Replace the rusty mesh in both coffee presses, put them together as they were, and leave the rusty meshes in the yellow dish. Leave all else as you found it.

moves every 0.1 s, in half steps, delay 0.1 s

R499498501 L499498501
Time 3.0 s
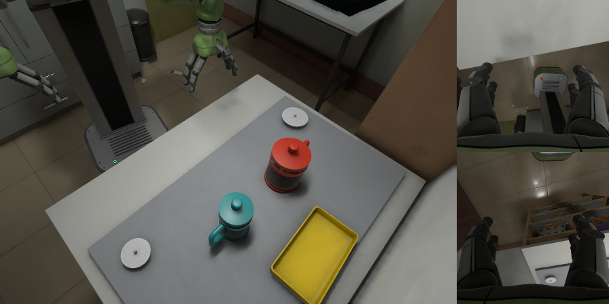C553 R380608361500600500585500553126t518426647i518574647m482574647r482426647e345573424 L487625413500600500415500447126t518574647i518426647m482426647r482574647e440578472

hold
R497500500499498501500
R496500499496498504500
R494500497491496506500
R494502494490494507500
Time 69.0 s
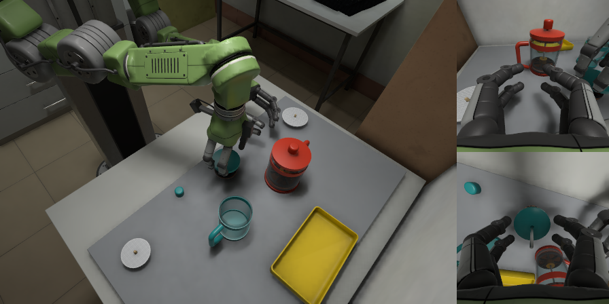C553 R499626341500600500556500583068t519458646i518542646m482542646r482458646e429578370 L525625367553524419416500445030t518523647i518477647m482477647r482523647e436620470

R499500501500566500500e504506499 Le501498499
R497500500500530500500
hold
hold
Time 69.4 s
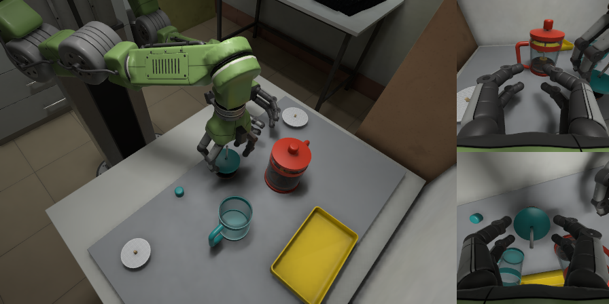C553 R499626341500600500584500555067t519458646i518541647m482542646r482458646e429578370 L525625367553524419416500445030t518523647i518477647m482477647r482523647e436620470

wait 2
R499502501
R499512501
R497518500
R496520501
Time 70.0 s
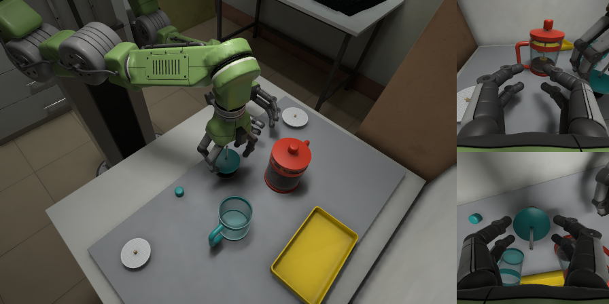C553 R500627341500600500584500555067t519458646i518541647m482542646r482458646e429579370 L525625367553524419416500445030t518523647i518477647m482477647r482523647e436620470

R496514501
R499506501
hold
hold
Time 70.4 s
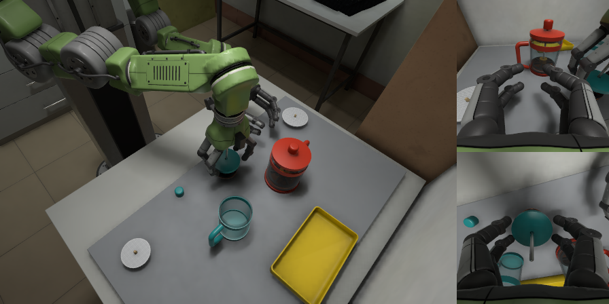C553 R499630341500600500584500555067t519458646i518541647m482542646r482458646e429581370 L525625367553524419416500445030t518523647i518477647m482477647r482523647e436620470

R497498500
hold
hold
R496498501
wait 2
R497498500
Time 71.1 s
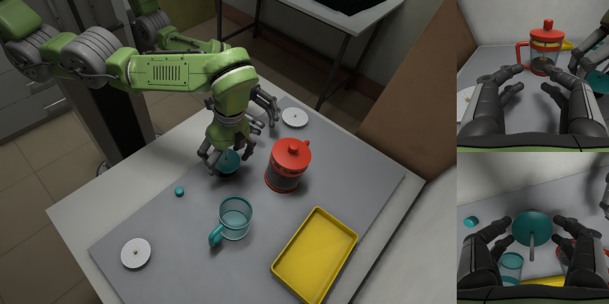C553 R499630341500600500584500555067t519458646i518541647m482542646r482458646e429581370 L525625367553524419416500445030t518523647i518477647m482477647r482523647e436620470

hold
Rt500503500i500497500m500497500r500503500
Rt500508500i500492500m500492500r500508500
Rt500501500i500498500m500498500r500502500
Rt500505499i500493499m500493499r500507499
Rt500507499i500488498m500489498r500512498
Rt500510499i500486498m500486498r500515498
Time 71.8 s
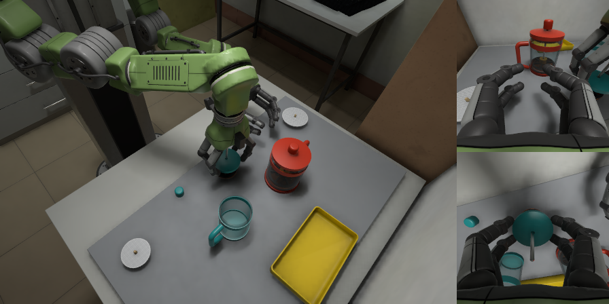C553 R499630341500600500584500555057t519463646i518536646m482536646r482463646e429581370 L525625367553524419416500445030t518523647i518477647m482477647r482523647e436620470

Rt500508499
hold
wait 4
R497488500 Lt500504500i500496500m500496500r500504500
R497478500
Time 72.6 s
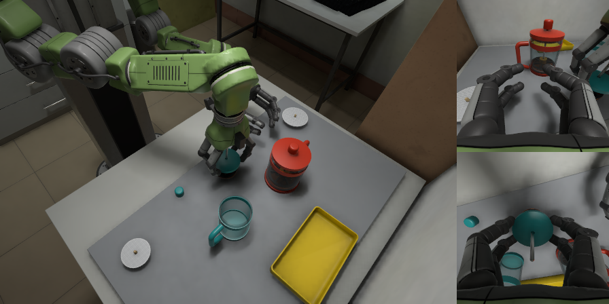C553 R499630341500600500584500555054t519465646i518535646m482535646r482464646e429580370 L525625367553524419416500445030t518523647i518477647m482477647r482523647e436620470

R499466501 Li500496500m500497500
R499458501
R499444501
R496438501e509472494 Le501498499
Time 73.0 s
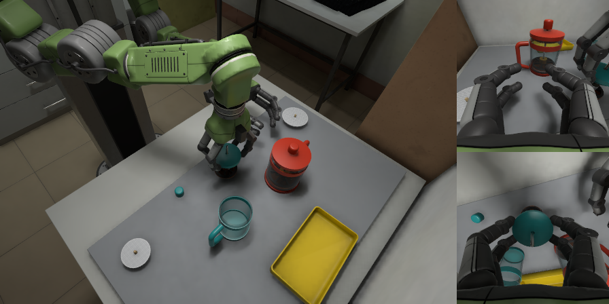C553 R499623341500600500584500555054t519465646i518535646m482535646r482464646e429577370 L525625367553524419416500445038t518527647i518473647m482473647r482527647e436620470

R497434500e509470494
R494438497e507466493
R485452487
R471470473
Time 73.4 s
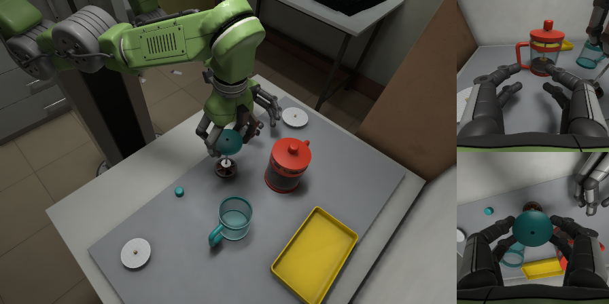C553 R499608340500600500584500555054t519465646i518535646m482535646r482464646e430568369 L525625367553524419416500445038t518527647i518473647m482473647r482527647e436618470

R456482454
R446488441e474502475 L496498499
R439490437e471504473 L485498495501504499500
R438488435e471500473 L470500492501510499500
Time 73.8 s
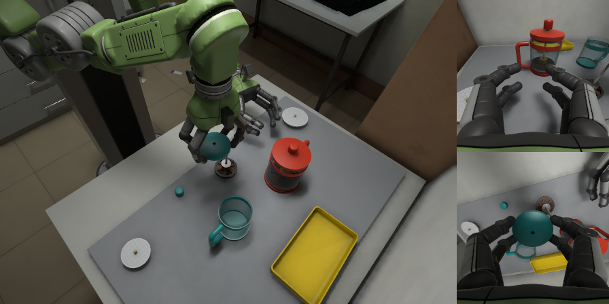C553 R489605330500600500584500555054t519465646i518535646m482535646r482464646e424568364 L525626367553524418416500446038t518527647i518473647m482473647r482527647e436619471

R440488435 L454502486500518500500
R442488434500498500500 L440504481500524500500
R449482427500492500500 L434504478500526500500
R462480420499482501500 L433504476500528500500
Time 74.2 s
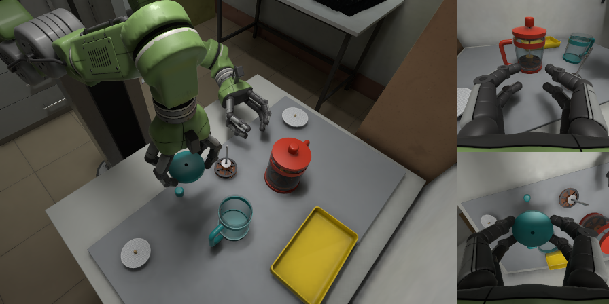C553 R478603317501600500583499555054t519465646i518535646m482535646r482464646e419567360 L516626363543524413410500456038t518527647i518473647m482473647r482527647e434620472

R479474415499470501500 L435504476500528500500
R493470412500462500500 L440504475500526500500
R502468412500460500500 L457508467499524501500
R504470418497460500500e525470440 L475510457499520501500
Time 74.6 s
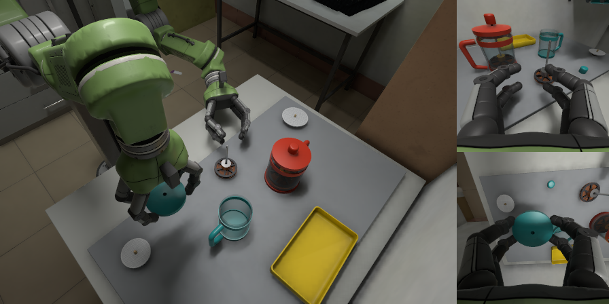C553 R472598298500600501570499571054t519465646i518535646m482535646r482464646e421562348 L501627358525525406403500474038t518527647i518473647m482473647r482527647e434621474

R505476436496468499500e518474455 L492508460500514500500
R504482460497478497500 L501506472500510500500
R500488483 L502502487
R499494499497496500500 L500500497
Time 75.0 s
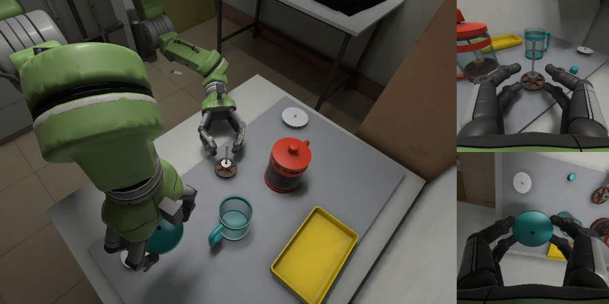C553 R473593283500600501550499586054t519465646i518535646m482535646r482464646e424556337 L498630349514524404401500486038t518527647i518473647m482473647r482527647e440623468

hold
hold
hold
hold
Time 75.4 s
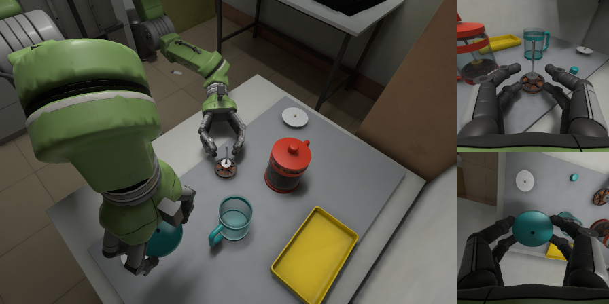C553 R473592283500600500549500587054t519465646i518535646m482535646r482464646e425556337 L498630349514524404401500486038t518527647i518473647m482473647r482527647e440623467

R500498503
R501498504 L500498503
L500498503
hold
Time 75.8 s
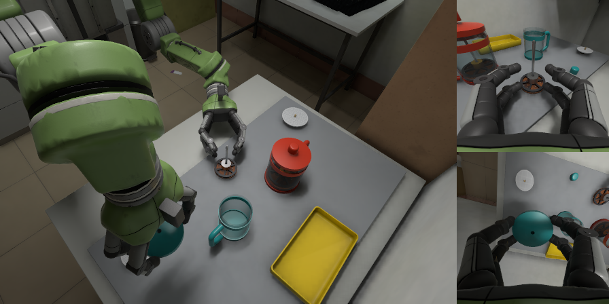C553 R474593283500600500549500587054t519465646i518535646m482535646r482464646e425556337 L498630349514524404401500486038t518527647i518473647m482473647r482527647e440623467

hold
L500500492t500498500i500504499m500504499r500496499
L500498480t500491498i500513497m500513497r500487497
L501498472t500497499i500504499m500505499r500495499
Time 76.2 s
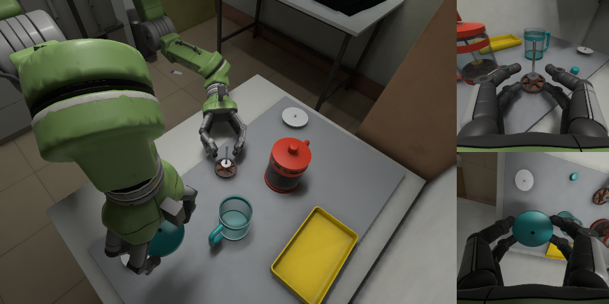C553 R474593283500600500549500587054t519465646i518535646m482535646r482464646e425556337 L499630348514524404401500486037t518527647i518473647m482474647r482526647e440623467

L503498469t500501501i500498501m500498501r500502501
L502504476t500504501r500506501
L502508487t500502501
L499506496m500498500r500502500
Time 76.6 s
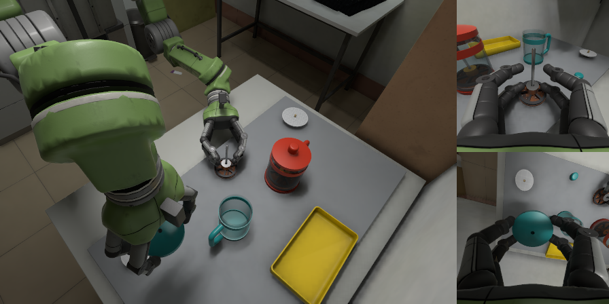C553 R474593283500600500549500587054t519465646i518535646m482535646r482464646e425556337 L499631341514524404401500486033t518525647i518476647m482476647r482524646e444623462

R497498503
hold
hold
L500498500t500497500i500503500m500503500r500498500
L501496499t500494500i500505500m500509500r500492500
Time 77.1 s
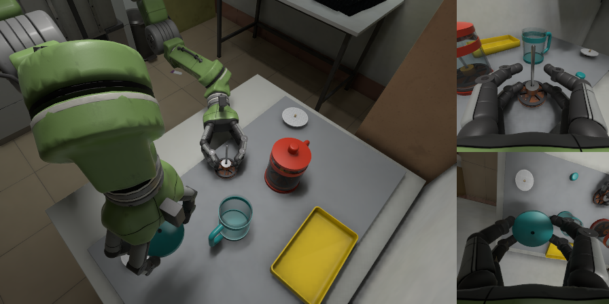C553 R474593283500600500549500587054t519465646i518535646m482535646r482464646e425556337 L499631341514524404401500486034t518525647i518475647m482475647r482524646e444624462

Li500505500m500510500r500490500
Lt500494500i500505500m500505500r500495500
Lt500494500i500505500m500501500r500501500
Lt500499499i500501499m500503499r500498499
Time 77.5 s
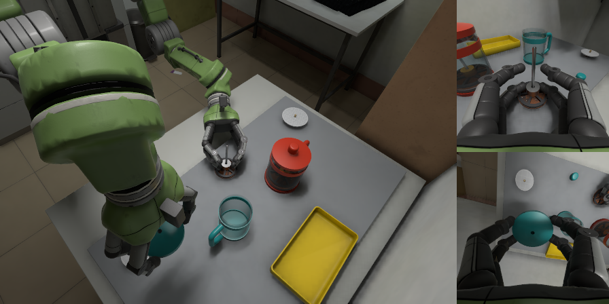C553 R474593283500600500549500587054t519465646i518535646m482535646r482464646e425556337 L500631340514524404401500486022t518519647i518480647m482482647r482518647e445623462

Lt500498499i500504498m500507498r500493498
Lt500499499
Lt500498499i500504499m500507498r500493498
Lm500507498
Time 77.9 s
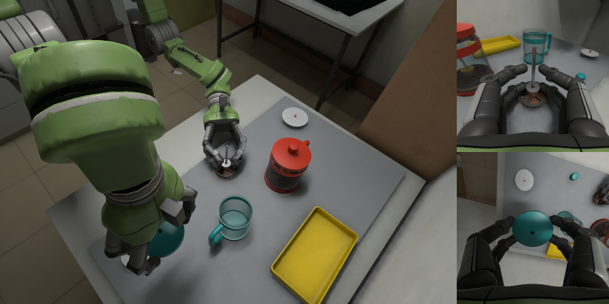C553 R474593283500600500549500587054t519465646i518535646m482535646r482464646e425556337 L500631340514524404401500486014t518515646i518485645m482482647r482518647e445623462

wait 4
L497498503
hold
hold
hold
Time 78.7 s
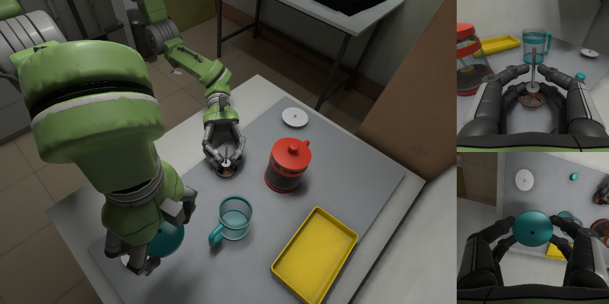C553 R474593283500600500549500587054t519465646i518535646m482535646r482464646e425556337 L499631340514524404401500486011t518514645i518487645m482483647r482518646e444623462

hold
L499490501
L499480501
L499470501
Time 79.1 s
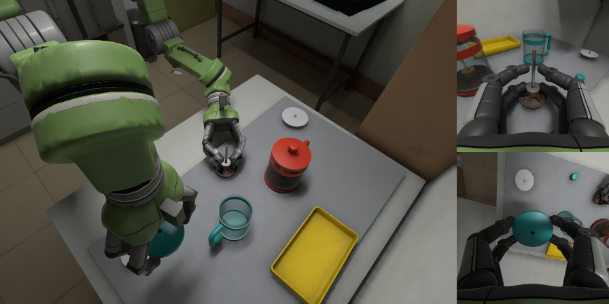C553 R474593283500600500549500587054t519465646i518535646m482535646r482464646e425556337 L499629340514524404401500486011t518514645i518487645m482483647r482518646e445623462

L499460501
L499446501
L499438501
L499436501
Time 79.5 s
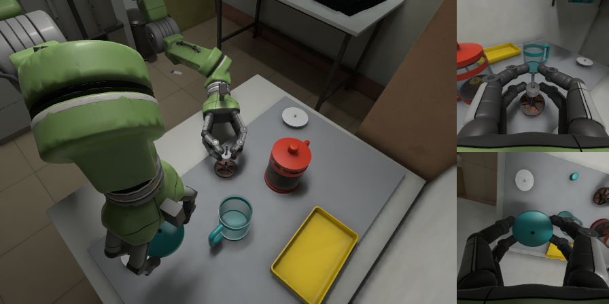C553 R474593283500600500549500587054t519465646i518535646m482535646r482464646e425556337 L499620340514524404401500486011t518514645i518487645m482483647r482518646e445621461

L499438501
L499446501
L497458503
L499476504
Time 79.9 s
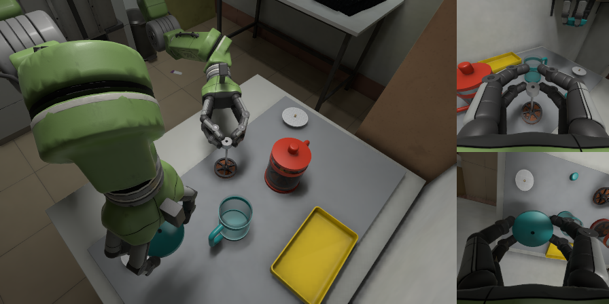C553 R474593283500600500549500587054t519465646i518535646m482535646r482464646e425556337 L499608340514524404401500486011t518514645i518487645m482483647r482518646e447618459

L500490503
hold
hold
L510500510500494500500
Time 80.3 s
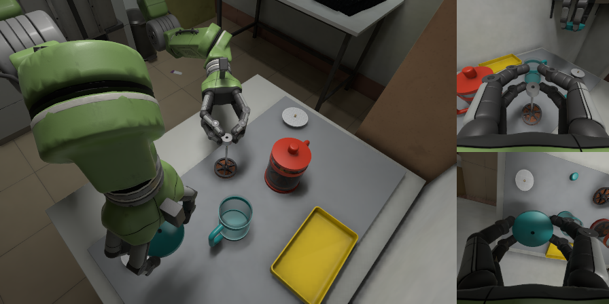C553 R474593283500600500549500587054t519465646i518535646m482535646r482464646e425556337 L499606340514524404401500486011t518514645i518487645m482483647r482518646e447617458

L524500522500488500500
L540498536499482499500
L556498546499474499500
L561504552500470500500
